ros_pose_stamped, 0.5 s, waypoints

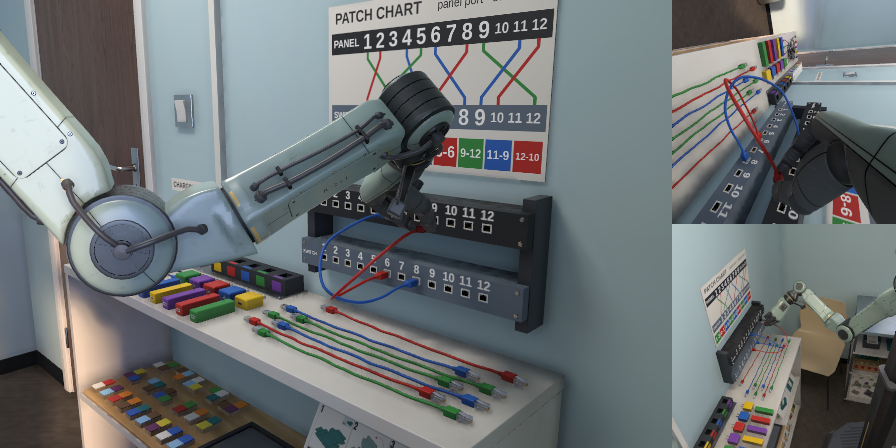R 419 570 233, 28 70 -66, -94 34 -4, 1, tips 17 42 148, 22 70 150, 8 54 76, -14 52 68. Base. Camera 698 -254 411, -45 87 -20, 89 45 0
pose: {position: {x: 0.4194, y: 0.5704, z: 0.2325}, orientation: {x: -0.531, y: 0.739, z: 0.223, w: 0.350}}
gripper: {position: 0.0008}
thumb: {thumb_x: 0.0172, thumb_y: 0.0422, thumb_z: 0.1479}
index: {index_x: 0.0224, index_y: 0.0698, index_z: 0.1501}
middle: {middle_x: 0.0082, middle_y: 0.0543, middle_z: 0.0760}
ring: {ring_x: -0.0136, ring_y: 0.0516, ring_z: 0.0676}
base: {forward: 0.0000, left: 0.0000, turn_left: 0.000}

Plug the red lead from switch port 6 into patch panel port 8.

pose: {position: {x: 0.3765, y: 0.5969, z: 0.2344}, orientation: {x: -0.530, y: 0.738, z: 0.225, w: 0.351}}
gripper: {position: 0.0000}
thumb: {thumb_x: 0.0212, thumb_y: 0.0462, thumb_z: 0.1470}
index: {index_x: 0.0224, index_y: 0.0648, index_z: 0.1481}
middle: {middle_x: 0.0082, middle_y: 0.0533, middle_z: 0.0770}
ring: {ring_x: -0.0136, ring_y: 0.0519, ring_z: 0.0679}
base: {forward: 0.0001, left: 0.0000, turn_left: 0.001}
